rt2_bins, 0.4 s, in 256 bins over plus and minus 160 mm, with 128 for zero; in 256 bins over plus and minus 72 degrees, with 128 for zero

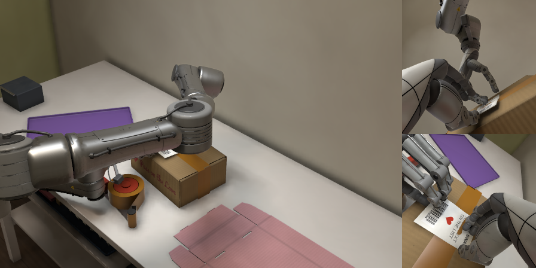R 709 -70 125, -9 -19 -98, 9 98 -19, 27, tips 15 29 134, 25 72 136, 7 72 135, -11 73 132. L 614 -43 138, 81 -2 -59, -59 2 -81, 27, tips 15 -29 134, 25 -73 135, 7 -73 135, -11 -73 131. Base. Camera -232 -1059 1046, 60 59 -55, 71 -71 1

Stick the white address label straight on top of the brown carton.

0 128 128 128 128 128 128 180 128 128 128 127 127 127 128 128 128 128 128 128 114 130 131 128 128 128 189 128 128 128 128 128 128 128 128 128 128 128 128 128 128 128
